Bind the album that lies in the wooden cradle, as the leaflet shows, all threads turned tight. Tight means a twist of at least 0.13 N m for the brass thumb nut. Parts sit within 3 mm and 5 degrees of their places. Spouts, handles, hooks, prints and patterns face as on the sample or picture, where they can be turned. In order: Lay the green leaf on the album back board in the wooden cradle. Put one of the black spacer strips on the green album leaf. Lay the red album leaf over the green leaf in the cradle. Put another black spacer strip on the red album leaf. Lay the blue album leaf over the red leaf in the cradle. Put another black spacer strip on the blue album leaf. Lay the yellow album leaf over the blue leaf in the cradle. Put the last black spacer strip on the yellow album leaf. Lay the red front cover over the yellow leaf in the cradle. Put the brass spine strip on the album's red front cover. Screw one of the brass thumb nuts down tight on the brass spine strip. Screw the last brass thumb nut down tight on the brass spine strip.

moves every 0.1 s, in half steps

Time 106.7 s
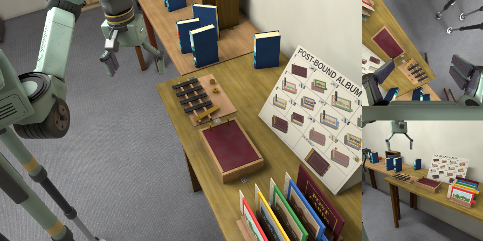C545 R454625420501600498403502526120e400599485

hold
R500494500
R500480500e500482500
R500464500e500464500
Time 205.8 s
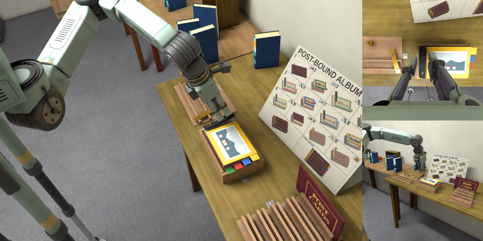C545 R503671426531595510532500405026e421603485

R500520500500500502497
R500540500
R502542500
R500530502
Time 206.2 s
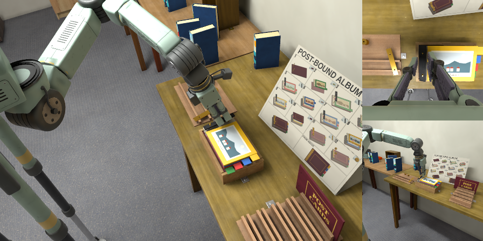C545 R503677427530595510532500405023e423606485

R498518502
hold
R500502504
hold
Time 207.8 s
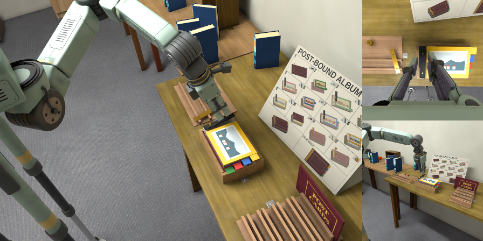C545 R503671427530595510532500405023e422603485

hold
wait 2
R500520498500500498500
R502538498
R500542500
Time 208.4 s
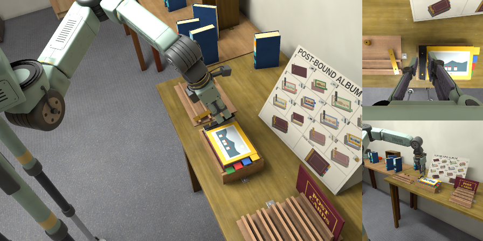C545 R503675426531595510532500405023e422605485

R500532500
R500518498
hold
R502502498
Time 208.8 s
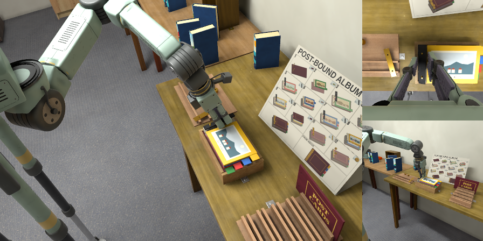C545 R503680426531594510532500405023e423607485

R500500498
R500500500
R500500504
R499500506
R497498506
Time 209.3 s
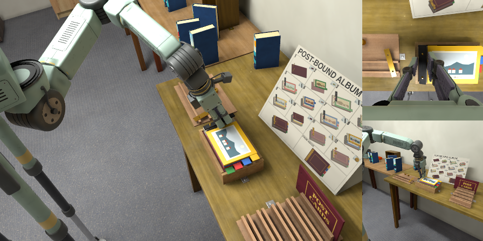C545 R503680427531595510532500405023e423607486

R498492502
R500484498
R500466496
R500452498
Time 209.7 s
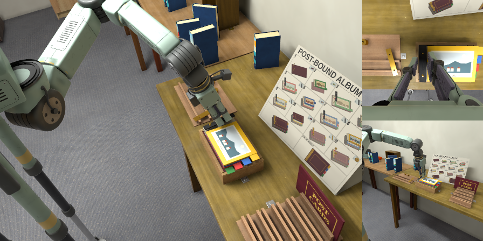C545 R503676426531595510532500405023e422605485

R500464500
R500488500
hold
R500500500
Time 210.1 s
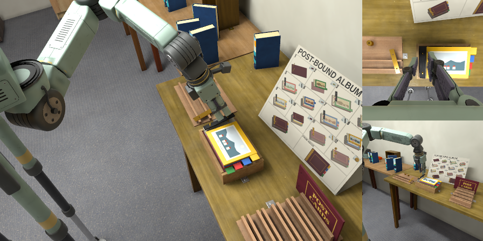C545 R503671426531595510532500405023e421603485

hold
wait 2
R502504500497500508486
R504506502496500516500
R506510503493500523500
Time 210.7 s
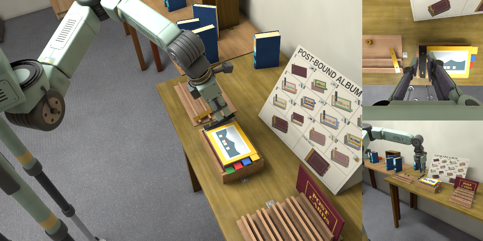C545 R503672427526596509532500405018e423604484

R506512503490500529500
R508514501488500533500
R508516501490500531500
R504516500494500519500
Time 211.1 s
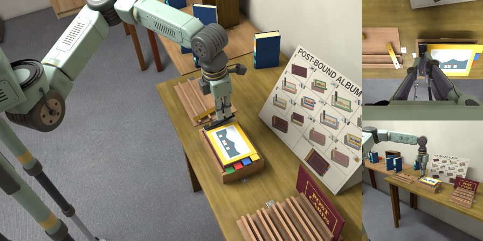C545 R505675427504600501532500405008e431608482

R502514500497500510500
R500512502
R500512500
R500510500
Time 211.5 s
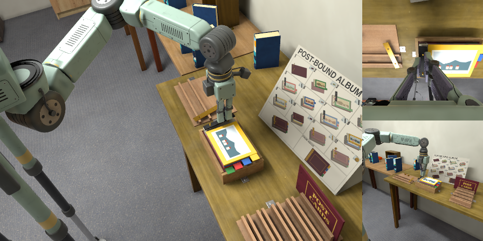C545 R505678427499600500532500405008e433610481

R500508500
R500508500
R500508500
R500508502
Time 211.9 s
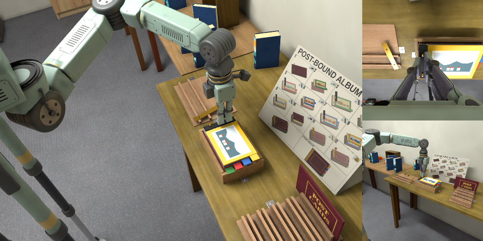C545 R505679427500600500532500405008e433611481

R500508502
R500508500
R500506500
R500504500
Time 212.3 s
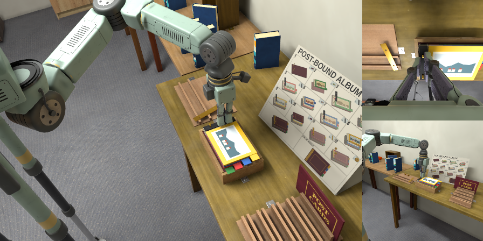C545 R505681427500600500532500405008e433611481

hold
hold
hold
R500494500500500500518
R500488500
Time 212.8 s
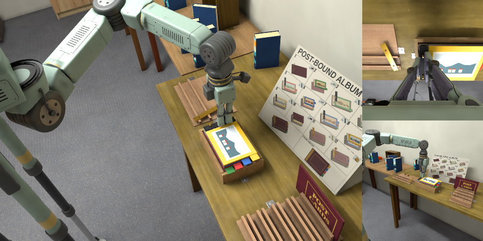C545 R505681427500600500532500405008e433611481

R500478500502500496500
R498474500503500488500
R494474497506500481500
R494476497509500473500
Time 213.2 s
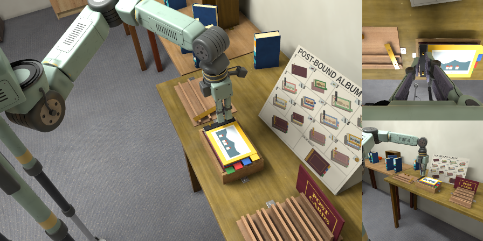C545 R504676427508600503532500405017e430608482

R494478497510500469500
R494480497510500471500
R494486497507500479500e476496511
R496492498504500486500e486514512
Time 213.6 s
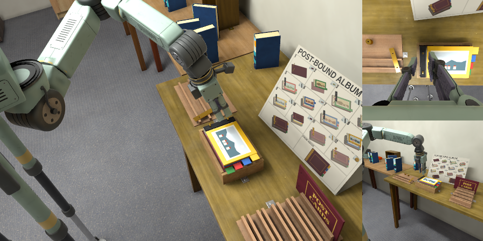C545 R503672427527596510532500405026e423603484

R498496500501500492500
hold
R500500500
hold
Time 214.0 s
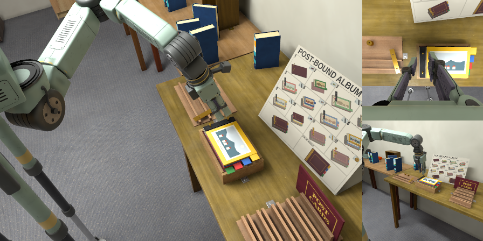C545 R503671427531595510532500405026e422605486

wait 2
R500500500500502500500
R504500497500504500500
R509500489498510502500
R516500482496518501500
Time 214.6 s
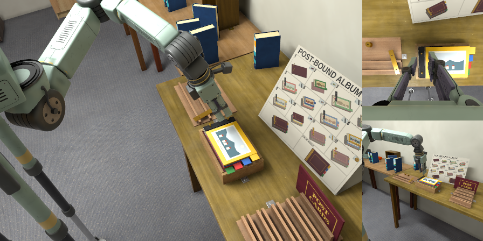C545 R503671426531595509530500405026e423605485

R521498474492524501500
R526498467490530501500
R533498462488538501500
R538498456486544498500e529546497
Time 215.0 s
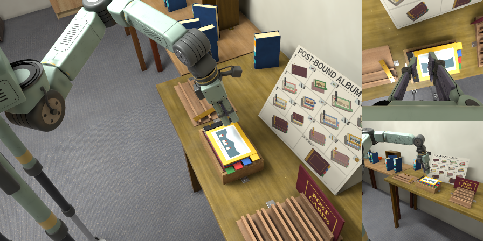C545 R509671419530595495507493400026e426611485

R542498453484548496500e529550497
R542496451485550492500e531554494
R545496449483552488500e529558494
R547496447482554486500e530556490
